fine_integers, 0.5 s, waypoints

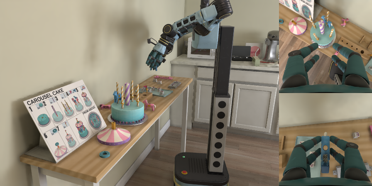R 429 -198 1046, 55 -21 -81, -36 -93 0, 17, tips 19 -16 131, 19 17 131, -19 15 130, -19 -15 130. L 386 458 1194, 48 13 -87, 26 -97 1, 34, tips 19 25 131, 19 -25 131, -19 -25 131, -19 25 131. Base. Camera 235 1983 1483, 14 -95 -29, -99 -14 0
42940,-19798,104595,28392,-5237,9232,1722,1858,-1641,13073,1857,1700,13122,-1857,1470,13006,-1857,-1512,13008,38587,45759,119433,-29507,-3943,-7862,3435,1865,2520,13102,1857,-2535,13070,-1857,-2509,13112,-1857,2515,13102,0,0,0

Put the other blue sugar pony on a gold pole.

41082,-13918,108296,30446,4223,9855,277,1858,-1464,13027,1857,1437,13014,-1857,1403,12987,-1857,-1439,12987,38589,45768,119435,-29505,-3943,-7860,3436,1865,2523,13099,1857,-2538,13065,-1857,-2509,13106,-1857,2547,13122,-1,-12,0
